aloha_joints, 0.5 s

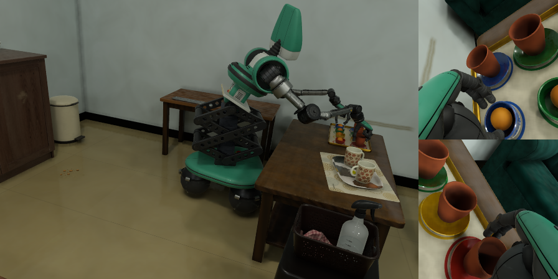R joints 76 13 -38 63 24 -61 18, 777 -108 519, 0 0 -100, 99 17 0, 65, tips 15 5 125, 24 85 126, 7 86 126, -10 42 59, -22 41 53. L joints 72 20 -28 64 29 -60 5, 781 208 518, 1 2 -100, -98 17 0, 39, tips 15 -20 125, 24 -74 126, 6 -74 125, -10 -40 60, -22 -40 55. Torso joints 15. Base. Camera -214 -1913 1183, 4 93 -38, 100 -1 8
[1.265, 0.343, -0.497, 1.115, 0.501, -1.054, 0.096, 0.40, 0.015, -0.020, 0.125, 0.024, -0.074, 0.126, 0.006, -0.074, 0.125, -0.010, -0.040, 0.060, -0.022, -0.040, 0.055, 1.326, 0.227, -0.666, 1.096, 0.421, -1.064, 0.321, 0.68, 0.015, 0.005, 0.125, 0.024, 0.085, 0.126, 0.007, 0.086, 0.126, -0.010, 0.042, 0.059, -0.022, 0.041, 0.053, 0.015, 0.000, 0.000, 0.000]

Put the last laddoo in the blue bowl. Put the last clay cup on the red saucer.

[1.276, 0.354, -0.490, 1.156, 0.505, -1.102, 0.105, 0.42, 0.015, -0.019, 0.125, 0.024, -0.074, 0.126, 0.006, -0.074, 0.126, -0.010, -0.041, 0.066, -0.021, -0.039, 0.059, 1.339, 0.236, -0.657, 1.134, 0.428, -1.109, 0.323, 0.70, 0.015, 0.005, 0.125, 0.024, 0.088, 0.126, 0.007, 0.088, 0.126, -0.010, 0.041, 0.065, -0.021, 0.039, 0.059, 0.015, 0.000, 0.000, -0.001]
